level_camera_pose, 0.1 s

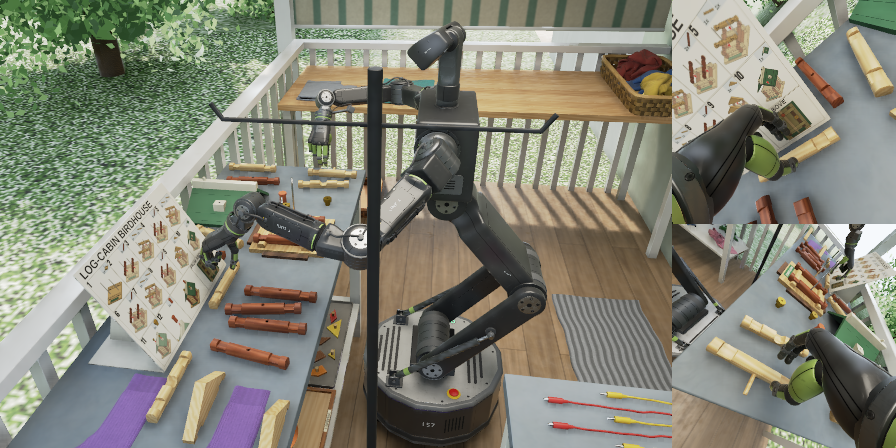R -65 874 1866, 1 100 0, -20 0 -98, 36, tips 15 22 124, 24 72 125, 7 73 125, -10 40 66, -21 39 59. L -333 873 1214, 0 100 -1, 98 0 -18, 36, tips 15 -21 124, 23 -73 125, 6 -72 126, -10 -40 66, -22 -39 59. Base. Camera 942, -1 53 85, 100 3 0
R484719716501600500480500402036t500500500i500500500m500500500r500500500l500500500 L417718553500600499598500482036t500500500i500500500m500500500r500500500l500500500 B500500500

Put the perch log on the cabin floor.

R483722716500600500483500402036 Lt500501499
